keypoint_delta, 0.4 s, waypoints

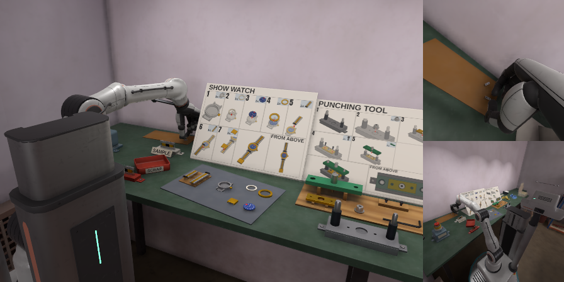R -112 518 1404, 1 100 0, 39 -1 92, 2, tips 24 50 154, 27 83 156, 8 62 105, -14 58 94, -30 56 84. Base. Camera 539, 0 35 93, 100 0 0

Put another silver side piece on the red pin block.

R496504503502500503499500495t500502500i499499500m501500500r500500500l500500500 B500500500
